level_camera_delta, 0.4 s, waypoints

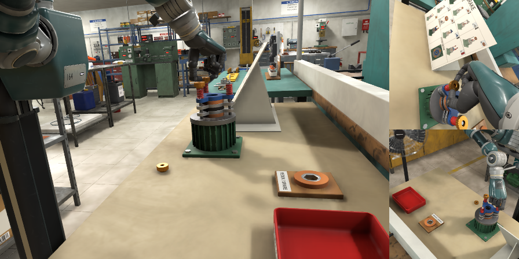R 25 93 757, -1 100 -1, 76 1 65, 12, tips 18 28 106, 18 65 107, 7 45 63, -10 43 56, -22 42 51. Base. Camera 264, -2 28 96, 100 7 0

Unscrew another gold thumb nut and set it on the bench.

R501503502501427501488t499507497i501493497m500500500r500500500l501499500 B500500500
